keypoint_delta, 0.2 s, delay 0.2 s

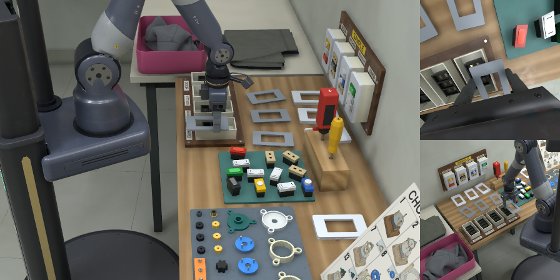R 33 865 1318, -1 100 -1, 4 -1 -100, 69. Base. Camera 943, 1 58 82, 100 -2 0

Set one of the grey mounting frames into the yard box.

R499504499502500491502501512 B500500500
